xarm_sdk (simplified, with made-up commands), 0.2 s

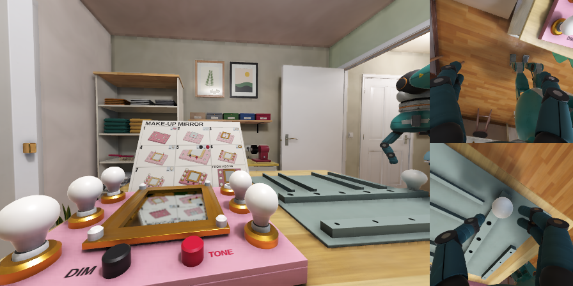R 388 -739 112, 0 0 -100, -94 -34 0, 55, tips 0 -37 145, 12 36 146, -12 35 147. L 320 301 218, 0 0 -100, 0 -100 0, 126, tips 0 75 145, 12 -74 147, -12 -74 147. Base. Head -20 2. Camera 186 -31 178, 94 -34 -3, -34 -94 0
right.set_servo_cartesian([388.0, -739.0, 112.0, 179.9, 0.0, -70.1])
right.set_gripper_position(370)
right.move_thumb(0.0, -36.6, 145.2)
right.move_index(11.5, 35.7, 146.4)
right.move_middle(-11.5, 35.2, 146.7)
left.set_servo_cartesian([320.5, 300.9, 217.8, 180.0, 0.0, 0.0])
left.set_gripper_position(850)
left.move_thumb(0.0, 75.1, 145.4)
left.move_index(11.5, -74.1, 146.5)
left.move_middle(-11.5, -74.1, 146.5)
base.move(0.0, 0.0, 0.0)
head.move(-19.8, 1.6)

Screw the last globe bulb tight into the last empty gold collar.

right.set_servo_cartesian([388.0, -739.1, 111.3, 179.9, -0.2, -70.2])
right.set_gripper_position(373)
right.move_thumb(0.0, -36.9, 145.2)
right.move_index(11.5, 35.8, 146.4)
right.move_middle(-11.5, 35.2, 146.8)
left.set_servo_cartesian([320.2, 300.9, 217.9, 180.0, 0.0, 0.0])
base.move(-0.1, -0.1, 0.0)
